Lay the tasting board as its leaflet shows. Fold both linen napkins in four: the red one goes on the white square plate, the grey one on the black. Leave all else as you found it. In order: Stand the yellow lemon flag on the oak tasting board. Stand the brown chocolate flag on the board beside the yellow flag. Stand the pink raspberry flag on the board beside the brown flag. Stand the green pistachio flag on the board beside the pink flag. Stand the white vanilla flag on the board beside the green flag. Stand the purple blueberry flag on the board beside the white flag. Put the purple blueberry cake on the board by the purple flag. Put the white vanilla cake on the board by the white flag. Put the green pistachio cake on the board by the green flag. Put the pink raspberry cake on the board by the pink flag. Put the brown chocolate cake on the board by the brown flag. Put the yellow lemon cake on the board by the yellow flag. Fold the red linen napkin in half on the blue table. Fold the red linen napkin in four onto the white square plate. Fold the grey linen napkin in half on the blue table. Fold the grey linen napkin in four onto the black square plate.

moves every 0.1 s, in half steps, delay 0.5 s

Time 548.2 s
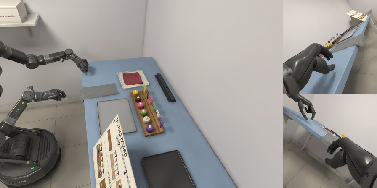C541 R368738498544584533573445542021t515529624i523564625m506565625r490540566l479539559e308729398 L395728573551577461439564546020t515471624i523435625m506436625r490460566l479461559e288712574

R501498498500500500500
hold
hold
hold
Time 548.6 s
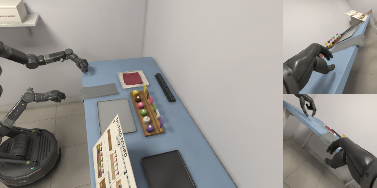C541 R369738494544585529571448547021t515529624i523564625m506565625r490540566l479539559e303730397 L395728573551577461439564546020t515471624i523435625m506436625r490460566l479461559e288712574

hold
hold
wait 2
R500502500499498502500
R502506501497496503500e501502502
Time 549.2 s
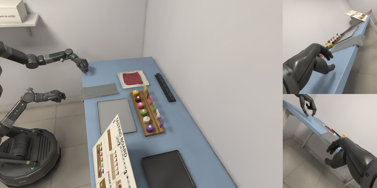C541 R369738494544585529571448547021t515529624i523564625m506565625r490540566l479539559e303730397 L395728573551577461439564546020t515471624i523435625m506436625r490460566l479461559e288712574

R502512501494494505500e499502504
R501516502493490504500e498502506
R501522504492486506500e501502504
R501524504491484508500e502502507
R501524504491480510500e502502507
R500524506493476510500e502502509
R502522509495474509500e502502509
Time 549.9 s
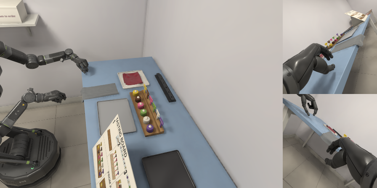C541 R369740494541587528571450550021t515529624i523564625m506565625r490540566l479539559e303730397 L395728573551577461439564546020t515471624i523435625m506436625r490460566l479461559e288712574

R502516509498472506500e503502509
R503510509503472505500e503502509
R505504510507472504500e503502511
R511496512513472500500e502502513
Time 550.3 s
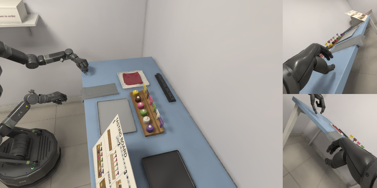C541 R369745495534590527567457561021t515529624i523564625m506565625r490540566l479539559e303730398 L395728573551577461439564546020t515471624i523435625m506436625r490460566l479461559e288712574

R514488510516474496500e502502513
R519480508521478494500e503502511
R524472505523482492500e503502511
R529468500526486489500e502502513
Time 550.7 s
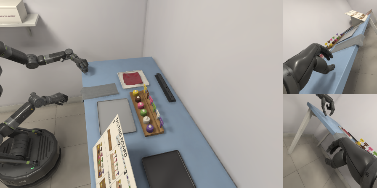C541 R369749497523592530556462574021t515529624i523564625m506565625r490540566l479539559e304731400 L395728573551577461439564546020t515471624i523435625m506436625r490460566l479461559e288712574

R534464498529490488500e502502513
R538462493529496486500e503502511
R541460487527500485500e501502511
R543462484525504485500e501502511
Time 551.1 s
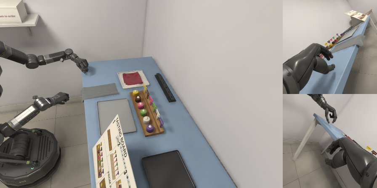C541 R372747500518588544541453578021t515529624i523564625m506565625r490540566l479539559e304731403 L395728573551577461439564546020t515471624i523435625m506436625r490460566l479461559e288712574

R544462480525506485500
R540468479522508488500
R536472477520510489500e500500508
R532476478516510490500e498500506
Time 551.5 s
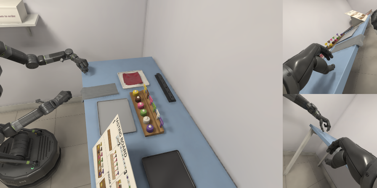C541 R379739501521576561531435570021t515529624i523564625m506565625r490540566l479539559e305732405 L395728573551577461439564546020t515471624i523435625m506436625r490460566l479461559e288712574

R525480480511508491500e501500504
R519484485508508494500e501502504
R514490489507506496500e499500502
Re499500502
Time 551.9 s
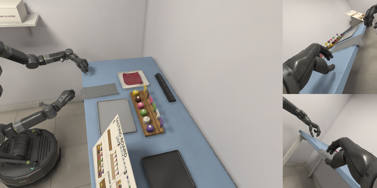C541 R388732498531562572526421556021t515529624i523564625m506565625r490540566l479539559e306732408 L395728573551577461439564546020t515471624i523435625m506436625r490460566l479461559e288712574

hold
hold
hold
hold
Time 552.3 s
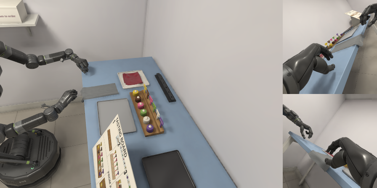C541 R394727494539553575524415547021t515529624i523564625m506565625r490540566l479539559e306732408 L395728573551577461439564546020t515471624i523435625m506436625r490460566l479461559e288712574

hold
Rt500494500i500506500m500506500 L496496486499498498500
Rt500489500i500512500m500512500 L491494474497498495500
Rt500484500i500516500m500516500 L486494464497498495500
Rt500486500i500514500m500514500 L483492459496498493500
Rm500508500 L482494455494496492500
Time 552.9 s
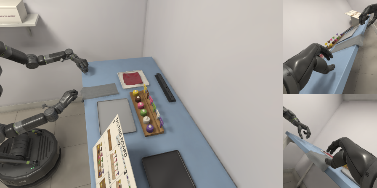C541 R395727494540551576524414545021t515529624i523564625m506565625r490540566l479539559e305732409 L395728573551577461439564546020t515471624i523435625m506436625r490460566l479461559e288712574

L483494451494496492500t500502500i501498500m500498500
L483494447494496492500
L483494445495496490500t500503500i500498500m500497500
L484496443495496490500t500506500i500495500m500494500
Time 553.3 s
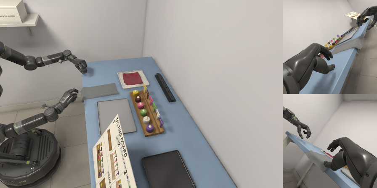C541 R395727494540551576524414545048t515516624i523579625m506579625r490540566l479539559e305732409 L393727567554574461440567544020t515471624i523435625m506436625r490460566l479461559e285715572

L486498442495496490500t500502500i500498500m500498500
L487498440493496489500t500506500i500494500m500494500
L489498440493496489500t500502500i500498500m500498500
L493500441494496492500t500507500i500493500m500493500
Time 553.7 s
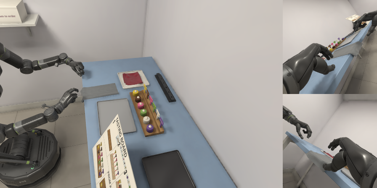C541 R395727494540551576524414545059t515510624i523584625m506584625r490540566l479539559e305732409 L390726557559570460443572540024t515473625i524433625m506434625r490460566l479461559e278721567

L494502442494496492500t500502500i500498500m500499500
L496502444495496490500t500507500i500494500m500494500
L495502446495496490500t500510500i500491500m500491500e484512470
L496502451494498492500e483506489
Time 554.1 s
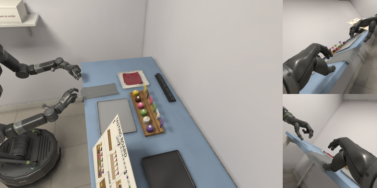C541 R395727494540551576524414545060t515510624i523584625m506584625r490540566l479539559e306732409 L387725545566563459447578535035t515478625i524428625m506428625r490460566l479461559e272726559

L497504455495498494500t500505500e484504497
L499502462495498494500e489502497
L499502468497498495500e491504489
L499502481e495502488
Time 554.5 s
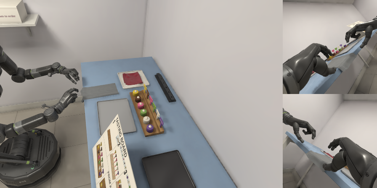C541 R395727494540551576524414545060t515510624i523584625m506584625r490540566l479539559e306732409 L386726534571557458451582530046t515484625i524422625m506422626r490460566l479461559e268730550

Le498502493
L500498500
hold
hold
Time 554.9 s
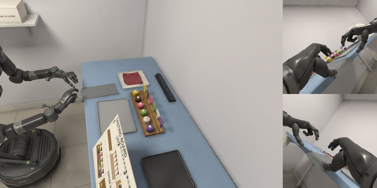C541 R395727494540551576524414545060t515510624i523584625m506584625r490540566l479539559e306732409 L386726525574553458455585526060t515491625i524416625m506416625r490460566l479461559e265731548

hold
hold
L501500502
hold
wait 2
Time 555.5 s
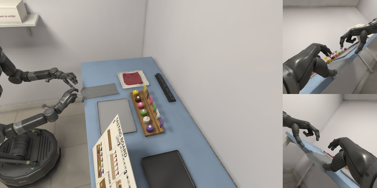C541 R395727494540551576524414545060t515510624i523584625m506584625r490540566l479539559e306732409 L386727523574552458455585526060t515491625i524416625m506416625r490460566l479461559e265732546

R500504500e496506505 L498504499
R500518500e493522515 L498520499e501524482
R500538500499500502500e490542520 L500538500e502544471
R500550500e490552520 L500552500e504554474
R500552500e493552515 L502552501e503552484
R500544500e495550509 L500544500e502550488
